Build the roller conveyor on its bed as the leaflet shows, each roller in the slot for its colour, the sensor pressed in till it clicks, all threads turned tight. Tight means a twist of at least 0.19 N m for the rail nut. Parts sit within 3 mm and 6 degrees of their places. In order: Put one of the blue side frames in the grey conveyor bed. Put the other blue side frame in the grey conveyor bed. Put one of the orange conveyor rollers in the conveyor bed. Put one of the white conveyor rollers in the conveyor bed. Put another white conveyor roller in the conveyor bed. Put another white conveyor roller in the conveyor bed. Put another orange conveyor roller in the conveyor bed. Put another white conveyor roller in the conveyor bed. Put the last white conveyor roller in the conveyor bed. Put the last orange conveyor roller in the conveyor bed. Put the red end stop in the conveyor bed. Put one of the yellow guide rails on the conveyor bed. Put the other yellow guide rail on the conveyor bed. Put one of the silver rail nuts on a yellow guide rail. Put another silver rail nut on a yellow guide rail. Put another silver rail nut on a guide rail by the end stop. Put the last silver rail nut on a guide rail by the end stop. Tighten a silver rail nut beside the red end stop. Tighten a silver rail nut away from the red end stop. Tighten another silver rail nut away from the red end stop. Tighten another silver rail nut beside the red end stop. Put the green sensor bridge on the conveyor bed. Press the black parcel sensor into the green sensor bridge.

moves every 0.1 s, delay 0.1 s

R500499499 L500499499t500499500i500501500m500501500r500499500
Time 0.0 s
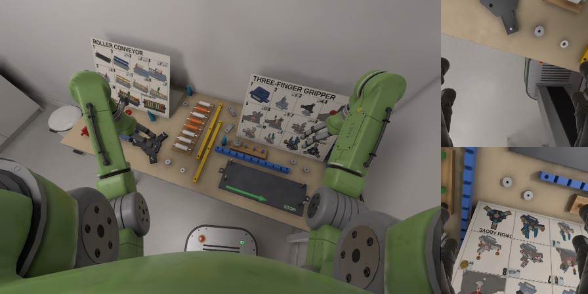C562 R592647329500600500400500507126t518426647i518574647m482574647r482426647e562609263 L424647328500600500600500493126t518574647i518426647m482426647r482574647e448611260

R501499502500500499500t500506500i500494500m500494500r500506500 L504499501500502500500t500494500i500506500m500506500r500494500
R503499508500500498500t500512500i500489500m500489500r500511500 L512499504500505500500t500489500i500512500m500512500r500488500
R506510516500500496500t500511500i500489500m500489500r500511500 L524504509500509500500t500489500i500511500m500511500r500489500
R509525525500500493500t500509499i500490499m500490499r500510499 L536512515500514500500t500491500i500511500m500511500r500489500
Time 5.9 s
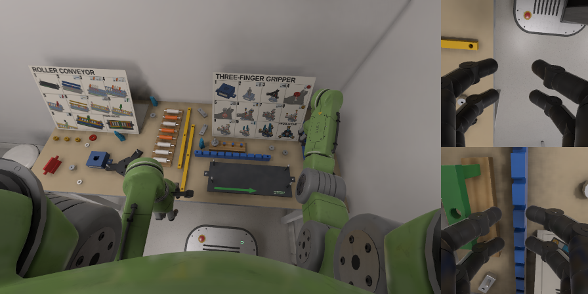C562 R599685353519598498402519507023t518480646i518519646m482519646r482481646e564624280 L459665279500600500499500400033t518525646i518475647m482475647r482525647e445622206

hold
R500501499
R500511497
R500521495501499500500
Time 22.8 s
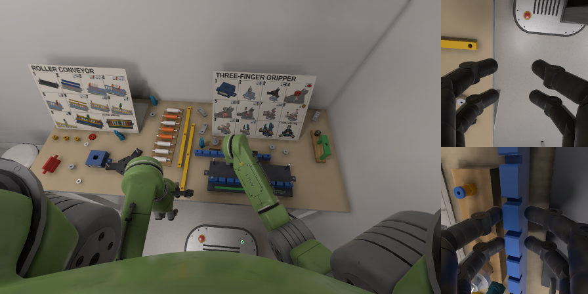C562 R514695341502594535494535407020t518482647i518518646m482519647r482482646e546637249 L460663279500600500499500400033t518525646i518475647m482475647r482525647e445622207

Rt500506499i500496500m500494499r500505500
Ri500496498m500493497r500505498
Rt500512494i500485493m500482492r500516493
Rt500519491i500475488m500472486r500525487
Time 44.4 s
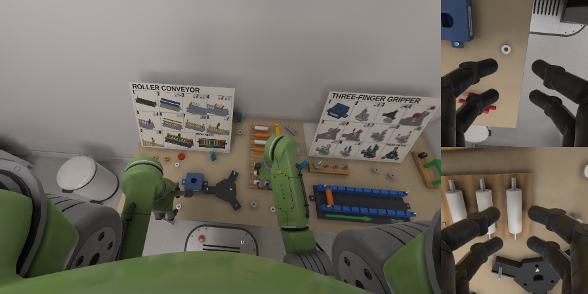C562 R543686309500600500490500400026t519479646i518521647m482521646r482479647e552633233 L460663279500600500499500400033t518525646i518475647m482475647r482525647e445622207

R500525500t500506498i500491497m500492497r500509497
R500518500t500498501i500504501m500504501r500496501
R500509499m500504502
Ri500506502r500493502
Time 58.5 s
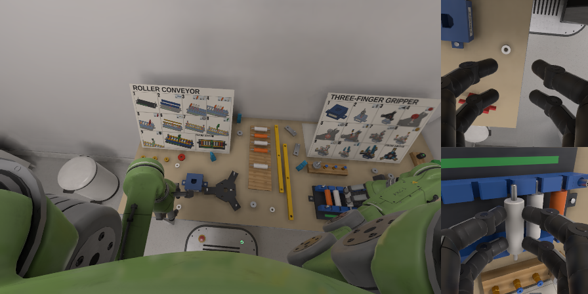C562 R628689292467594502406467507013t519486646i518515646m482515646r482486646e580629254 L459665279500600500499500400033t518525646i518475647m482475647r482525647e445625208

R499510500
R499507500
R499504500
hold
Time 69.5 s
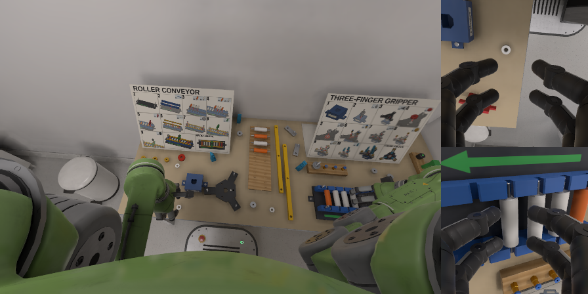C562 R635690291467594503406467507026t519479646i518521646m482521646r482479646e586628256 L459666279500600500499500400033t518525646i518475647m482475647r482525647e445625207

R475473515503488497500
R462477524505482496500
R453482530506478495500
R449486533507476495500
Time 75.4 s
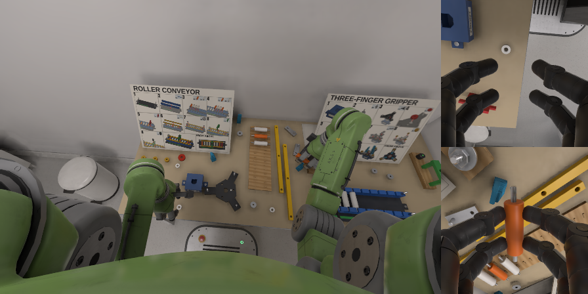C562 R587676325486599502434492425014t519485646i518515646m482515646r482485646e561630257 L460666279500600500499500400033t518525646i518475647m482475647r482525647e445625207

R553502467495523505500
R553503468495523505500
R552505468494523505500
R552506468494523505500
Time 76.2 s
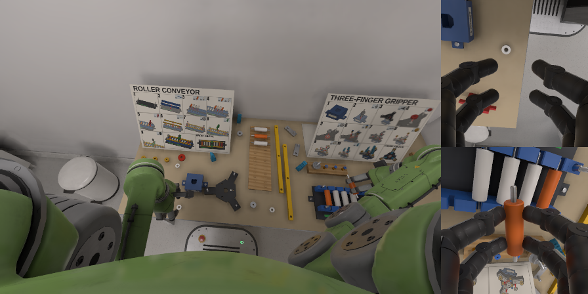C562 R628679300472596503406473480014t519485646i518515646m482515646r482485646e583625258 L459666279500600500499500400033t518525646i518475647m482475647r482525647e445625207

R531519480495514502500
R518518488497508501500
R507512495
R501504499500501499500
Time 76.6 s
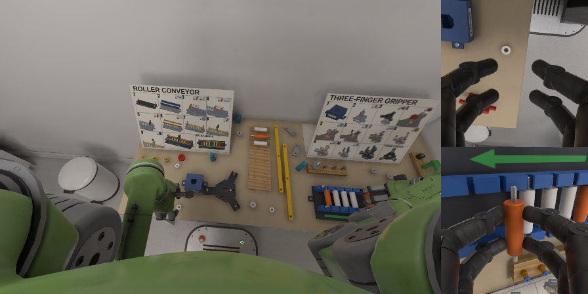C562 R644687291466594502406466506014t519485646i518515646m482515646r482485646e594623258 L459666279500600500499500400033t518525646i518475647m482475647r482525647e444626207

hold
hold
R500499499500500499500
R500499499
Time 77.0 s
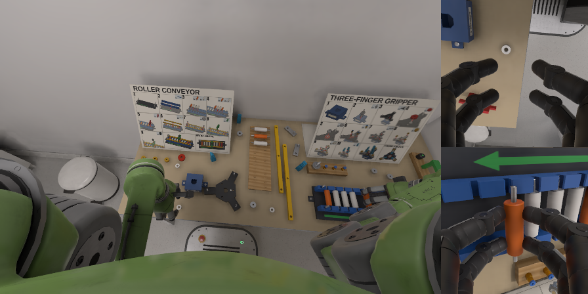C562 R644689290466594502406466506014t519485646i518515646m482515646r482485646e595623258 L459666279500600500499500400033t518525646i518475647m482475647r482525647e445626207

R499501499
R498506500
R498510499
R498511499
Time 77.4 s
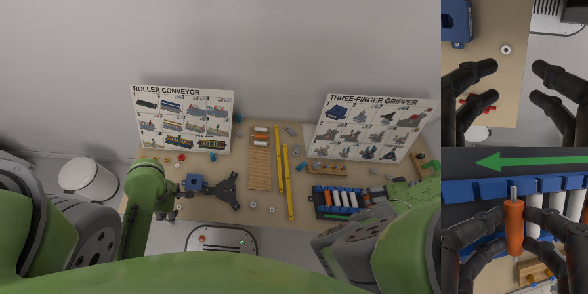C562 R644689290467594502406467507014t519485646i518515646m482515646r482485646e595624258 L459666279500600500499500400033t518525646i518475647m482475647r482525647e445626207

R499511499
R499509500
R499505500
R499502500
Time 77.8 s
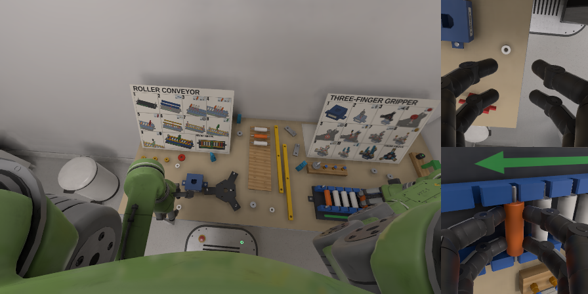C562 R644694290467594502406466507014t519485646i518515646m482515646r482485646e595625258 L459666279500600500499500400033t518525646i518475647m482475647r482525647e445626207

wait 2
Rt500508497i500489496m500489496r500512495
Rt500501500i500499500m500499500r500501500
Rt500499500i500501500m500501500r500499500
Rt500498500i500501500m500501500r500498500
Rt500498500i500501500m500501500r500498500
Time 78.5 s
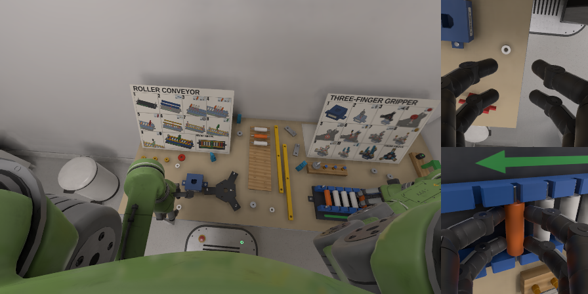C562 R644695290467594502406467507017t519484647i518517647m482517647r482484647e595625258 L459666279500600500499500400033t518525646i518475647m482475647r482525647e445626207

Rt500497500i500502500m500502500r500498500
Ri500503500m500503500r500497500
hold
Rt500498500r500498500
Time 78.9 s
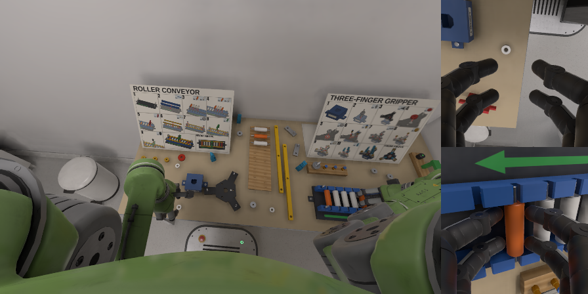C562 R644695290467594502406467507022t519481647i518519647m482519647r482481647e595625258 L459666279500600500499500400033t518525646i518475647m482475647r482525647e445626207

Ri500501500m500501500
R499494499
R499485499
R497476501500499499500
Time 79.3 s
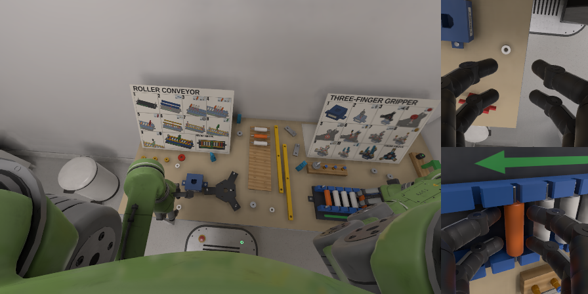C562 R644695290467594502406467507026t519479647i518521647m482520647r482479647e595625258 L459666279500600500499500400033t518525646i518475647m482475647r482525647e445626207

R493472504501497499500m500501500
R484472511502493499500
R471475520504487498500
R459480529505483496500r500499500
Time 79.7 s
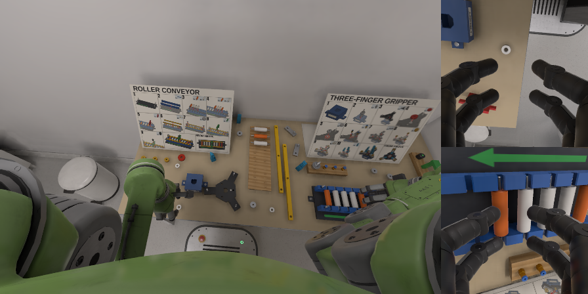C562 R641684292469595502405469502026t519479647i518521647m482521647r482479647e591623258 L459666279500600500499500400033t518525646i518475647m482475647r482525647e445626207

R452484534505480495500
R449488536505478495500
R449492536506477496500
R449495536506477496500
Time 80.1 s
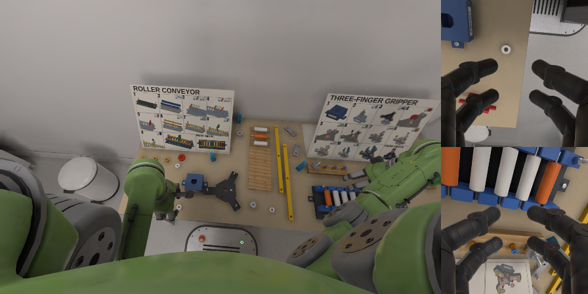C562 R626678303474597502406475478026t519479647i518521647m482522647r482478647e577625259 L459666279500600500499500400033t518525646i518475647m482475647r482525647e445626207

R449497536505477496500
R448498537504477496500
R449499536504477495500
R449501536504477495500
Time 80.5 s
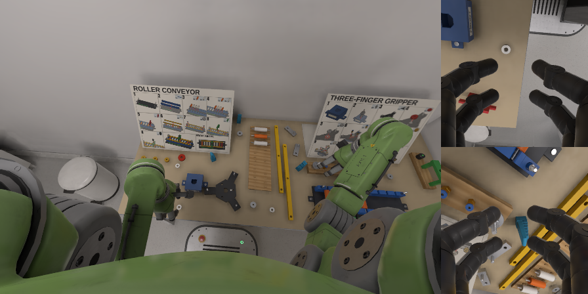C562 R602676320482598501419485443026t519479647i518521647m482522647r482478647e567627260 L459666279500600500499500400033t518525646i518475647m482475647r482525647e445626207

R448503536504477496500
R449504536504477496500
R449506536503477495500
R449507536503477495500
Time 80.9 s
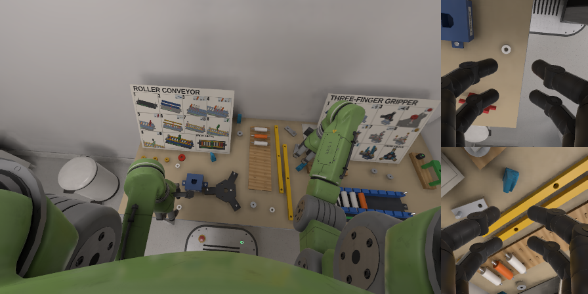C562 R581677335489599500442494419026t519479647i518521647m482522647r482478647e561629264 L460666279500600500499500400033t518525646i518475647m482475647r482525647e445626207

R449509536502477496500
R451511535502478496500
R454513533502479496500
R462516527501482496500
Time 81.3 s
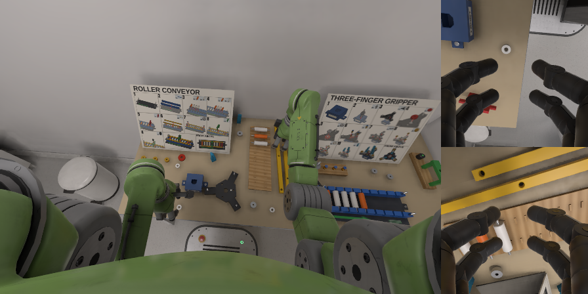C562 R563680348495600499468498405026t519479647i518521647m482522647r482478647e555628274 L460666279500600500499500400033t518525646i518475647m482475647r482525647e445626207

R473518518501488498500
R486514510501493499500
R495507503
hold
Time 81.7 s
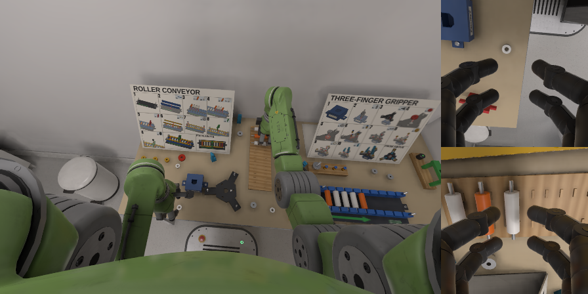C562 R549687358500600499489499401026t519479647i518521647m482522647r482478647e551627281 L460666279500600500499500400033t518525646i518475647m482475647r482525647e445626207

hold
hold
R501512499501501500500t500502499i500497499m500497499r500503499
R501524499t500506498i500491497m500491497r500509497
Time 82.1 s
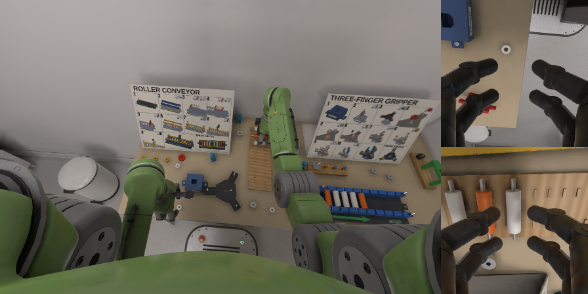C562 R548688358500600500491500400026t519479647i518521647m482522647r482478647e550627282 L460666279500600500499500400033t518525646i518475647m482475647r482525647e445626207

R501527498t500501499i500497499m500497499r500502499
R500522499501500501500t500505499i500493498m500493498r500507498
R500513499t500498502i500504502m500504502r500497502
hold
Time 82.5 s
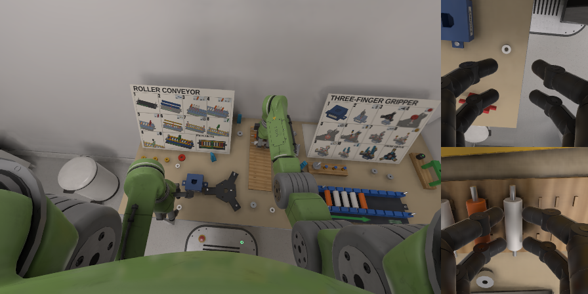C562 R549698358500600500490500400016t519483645i518515645m482516645r482484645e550629281 L460666279500600500499500400033t518525646i518475647m482475647r482525647e445626207

R500502498i500506502m500505502r500495502
Ri500503501r500498501
Ri500501500m500501500r500499500
hold
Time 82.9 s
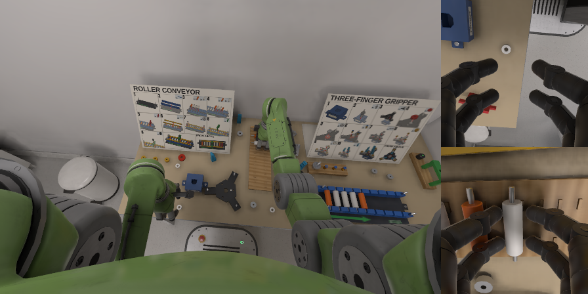C562 R549700358499600501490501400023t519481647i518520647m482520647r482481646e551630281 L460666279500600500499500400033t518525646i518475647m482475647r482525647e445626207

hold
Rt500506500i500495500m500495500r500504501
Rr500504501
Rt500506500i500495500m500495500r500505500
Rt500503499i500497499m500497499r500504499
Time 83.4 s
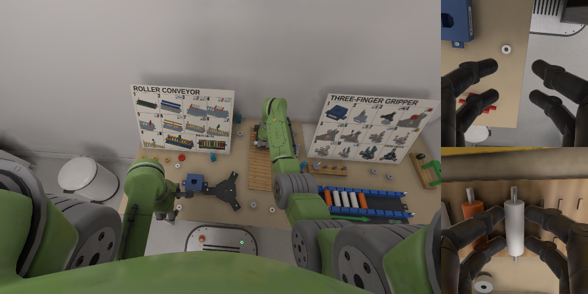C562 R549700358499600501490501400017t519484647i518517647m482517647r482483647e551630281 L460666279500600500499500400033t518525646i518475647m482475647r482525647e445626207

Rt500509496i500488495m500488495r500512495
Rt500515493i500480491m500480491r500520491
R500496499t500517492i500477489m500477489r500523489
R500486499i500477489
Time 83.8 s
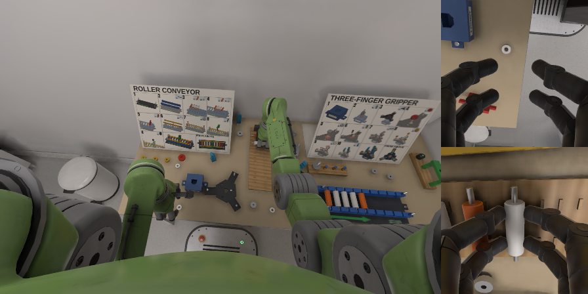C562 R549700358500600501490501400015t519485647i518516647m482516647r482485647e551630281 L460666279500600500499500400033t518525646i518475647m482475647r482525647e445626207

R502476498500501500500
R507469495500503500500
R516468489500507501500
R530469480499512503500
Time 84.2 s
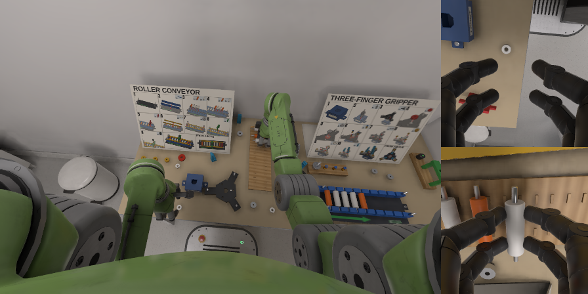C562 R550691357500600501488501401014t519486647i518516646m482516646r482486646e551629279 L460666279500600500499500400033t518525646i518475647m482475647r482525647e445626207

R542473472499517504500
R550478467499521505500
R554483464498523505500
R555486463497523505500
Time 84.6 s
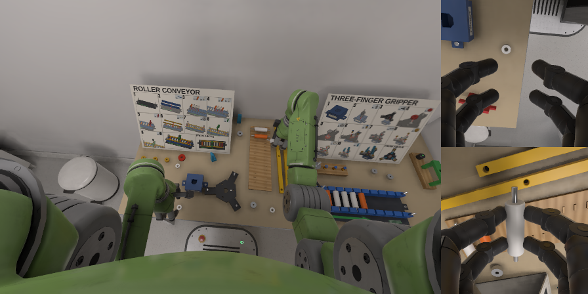C562 R565680348494600502466500406014t519486647i518516646m482516646r482486646e557629271 L460666279500600500499500400033t518525646i518475647m482475647r482525647e445626207

R555489463497523505500
R555493463497523505500
R556495462496523505500
R556498462495523505500
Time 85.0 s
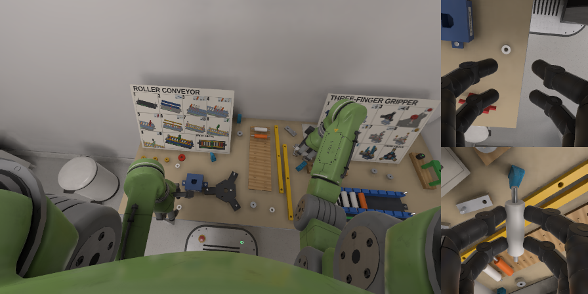C562 R588675333487599503438494422014t519486647i518516646m482516646r482486646e563629263 L459666279500600500499500400033t518525646i518475647m482475647r482525647e445626207

R556499462495523505500
R556502462495524505500
R556504462495523505500
R556505462495523505500
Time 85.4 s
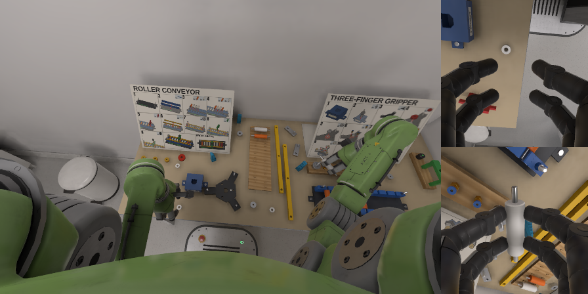C562 R611675318480598502417484447014t519486647i518516646m482516646r482486646e571626261 L459666279500600500499500400033t518525646i518475647m482475647r482525647e445626207

R556507462494523505500
R555509463493522505500e537488499 Le500501500
R553511464493522504500e540489499
R551515465494521504500e540489497
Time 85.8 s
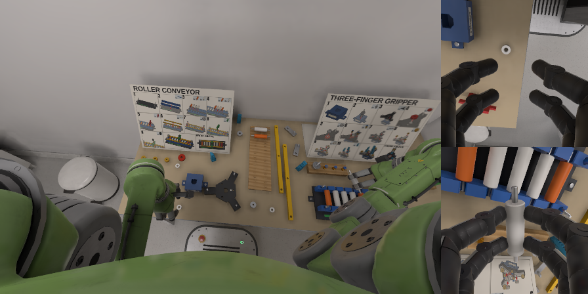C562 R631678305473596502407474474014t519486647i518516646m482516646r482486646e586623261 L459666279500600500499500400033t518525646i518475647m482475647r482525647e445626207

R543518470495517503500e537493497 Le500500501
R530520479496512502500
R517518488497507500500
R506509495
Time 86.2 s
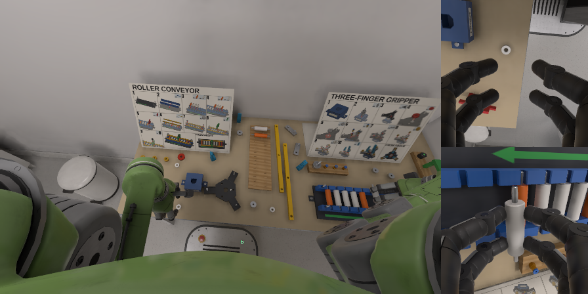C562 R651684291466594503406466504014t519486647i518516646m482516646r482486646e601618260 L459664279500600500499500400033t518525646i518475647m482475647r482525647e445624208

R501502498
hold
hold
R499503499
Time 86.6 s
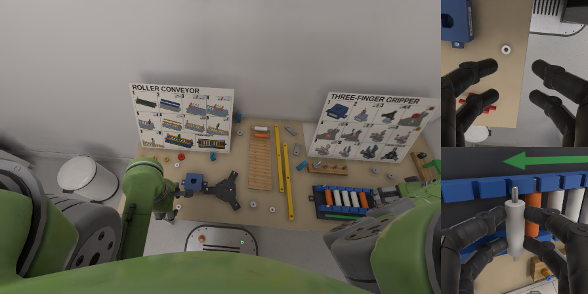C562 R653687290467594502406467506014t519486647i518516646m482516646r482486646e603618260 L459664279500600500499500400033t518525646i518475647m482475647r482525647e445624207

R499508499501500499500
R499512499
R499512499
R499511499
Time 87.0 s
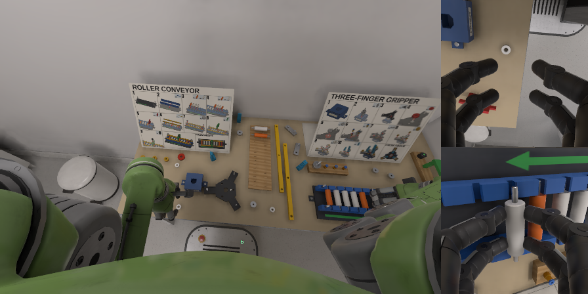C562 R653689290468595503406467506014t519486647i518516646m482516646r482486646e602619260 L459664279500600500499500400033t518525646i518475647m482475647r482525647e445624208

R499509499
R499505500
hold
hold
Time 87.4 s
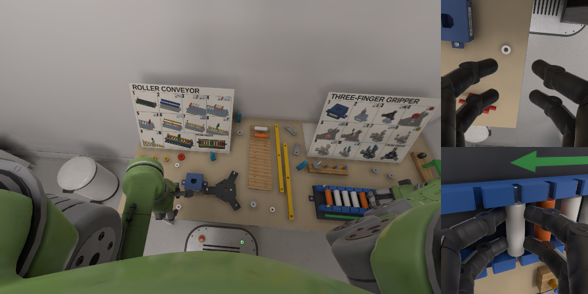C562 R653694289468595503406467506014t519486646i518516646m482516646r482486646e603620260 L459664279500600500499500400033t518525646i518475647m482475647r482525647e445624208

R499499500
hold
hold
Ri500476489m500477490
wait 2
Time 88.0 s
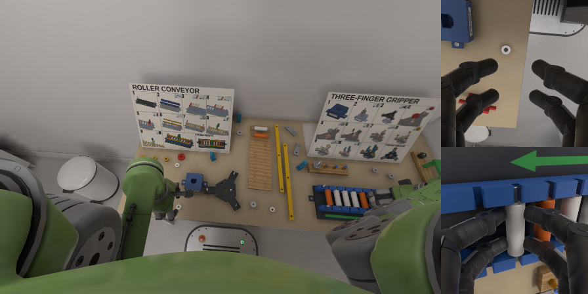C562 R653694290468595503406468506014t519486646i518516646m482516646r482486646e603620260 L459664279500600500499500400033t518525646i518475647m482475647r482525647e445624208

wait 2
Rt500511495i500483493m500484493r500515494
Rt500503499i500495499m500495499r500505499
Rt500499500i500501500m500501500r500499500
Rt500499500i500501500m500501500r500499500
Rt500498500i500501500m500501500r500498500
Rt500498500i500502500m500502500r500498500
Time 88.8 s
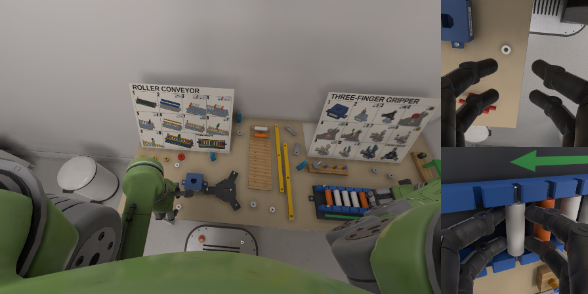C562 R653693290468595503406468506018t519484647i518518647m482518647r482484647e603620260 L459664279500600500499500400033t518525646i518475647m482475647r482525647e445624208

Rt500495500i500504500m500504500r500495500
Rm500504500
Ri500502500m500502500
hold
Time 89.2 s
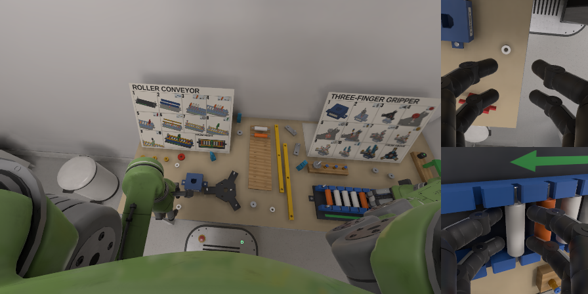C562 R653694290468595503406468506025t519480647i518521647m482521647r482480647e603620260 L459664279500600500499500400033t518525646i518475647m482475647r482525647e445624208

R499497499
R499489499
R498480500
R495473503501499499500
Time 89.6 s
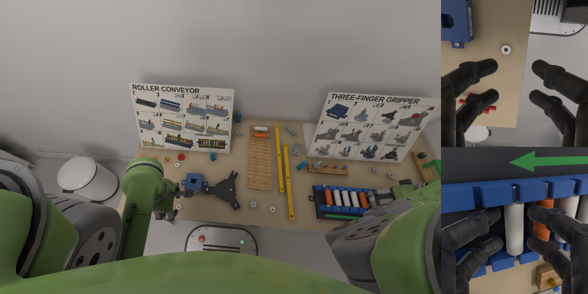C562 R653692289468595503406468506027t519479647i518522647m482521647r482479647e602620259 L459664279500600500499500400033t518525646i518475647m482475647r482525647e445624207

R489471508501496499500
R478473518502491498500
R467477528504486497500
R457482537505483497500
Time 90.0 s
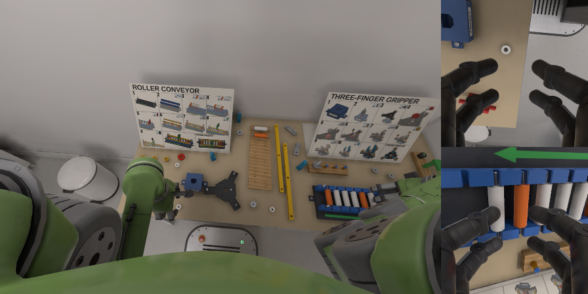C562 R649681293470595503405470500027t519479647i518522647m482521647r482479647e597619260 L459664279500600500499500400033t518525646i518475647m482475647r482525647e445624208

R453487541505481496500
R450491543505480496500
R450494542504479496500
R450495542504479496500
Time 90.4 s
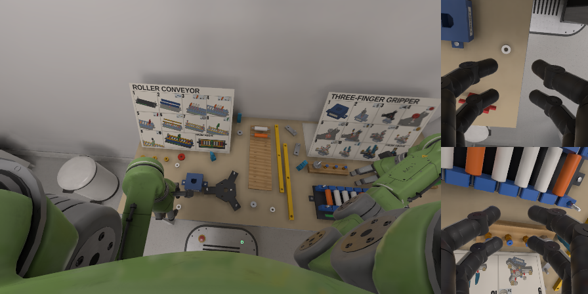C562 R630675309476597503406477473027t519479647i518522647m482521647r482479647e584621263 L459664279500600500499500400033t518525646i518475647m482475647r482525647e445624208

R450496543505479496500
R450497542505479496500
R450498542504479496500
R451499542503480496500
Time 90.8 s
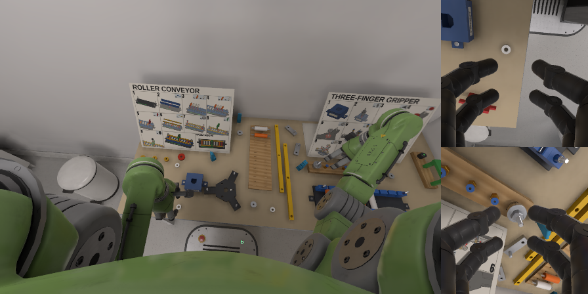C562 R610674327482598502418486445027t519479647i518522647m482521647r482479647e573623267 L459664279500600500499500400033t518525646i518475647m482475647r482525647e445624207

R451500542503480496500
R451502542503479496500
R451504542503479496500
R451505542503479496500
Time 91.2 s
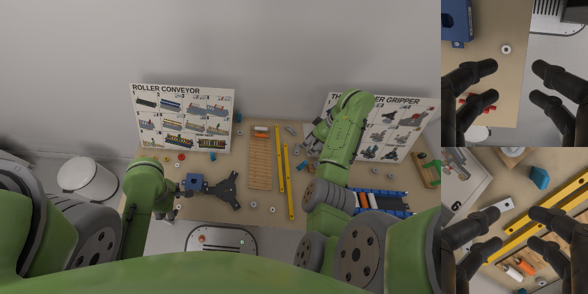C562 R589674345488599500437493422027t519479647i518522647m482521647r482479647e567624275 L459664279500600500499500400033t518525646i518475647m482475647r482525647e445624207

R451506542503479496500
R451508542502480496500
R452510541502480496500
R455513539502481496500
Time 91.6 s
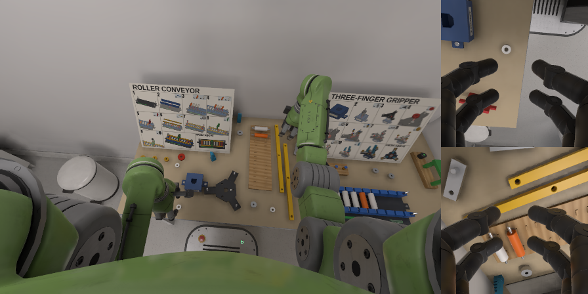C562 R569677362494600499463497407027t519479647i518522647m482521647r482479647e560621287 L459664279500600500499500400033t518525646i518475647m482475647r482525647e445624207

R459516535502482496500
R470518526502487497500
R482516516502492499500
R492510506
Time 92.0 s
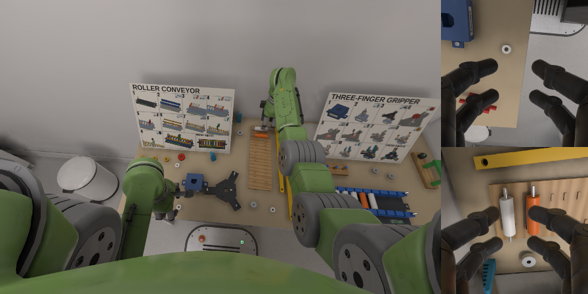C562 R552684376500600499487499401027t519479647i518522647m482521647r482479647e552615299 L460664279500600500499500400033t518525646i518475647m482475647r482525647e445624207

R499503501501499500500
hold
hold
hold
